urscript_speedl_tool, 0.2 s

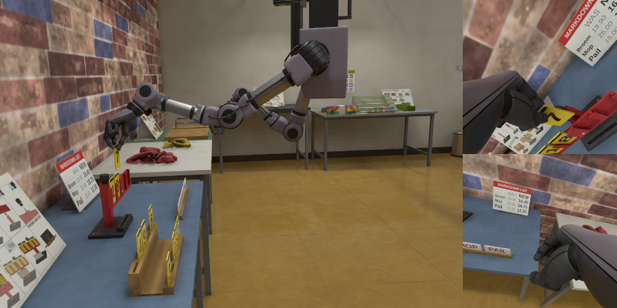R -74 287 1915, -8 93 -36, -97 1 23, 20, tips 15 29 125, 22 64 125, 5 64 125, -11 40 66, -27 38 59. L -424 248 1375, -7 94 -34, 100 7 -1, 0, tips 14 -38 125, 21 -51 126, 5 -53 124, -12 -43 56, -28 -40 51. Base. Camera 551, -1 21 98, 100 3 0

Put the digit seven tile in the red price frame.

speedl(in_tool([0.000, 0.000, 0.000, 0.00, 0.00, 0.00]), a=5) # right
rq_move(201) # right
set_thumb([0.000, 0.000, 0.000]) # right
set_index([0.000, 0.000, 0.000]) # right
set_middle([0.000, 0.000, 0.000]) # right
set_ring([0.000, 0.000, 0.000]) # right
set_little([0.000, 0.000, 0.000]) # right
speedl(in_tool([0.088, 0.033, 0.045, 0.00, 0.00, 0.00]), a=5) # left
rq_move(254) # left
set_thumb([0.000, 0.000, 0.000]) # left
set_index([0.000, 0.000, 0.000]) # left
set_middle([0.000, 0.000, 0.000]) # left
set_ring([0.000, 0.000, 0.000]) # left
set_little([0.000, 0.000, 0.000]) # left
set_base([0.000, 0.000, 0.00])
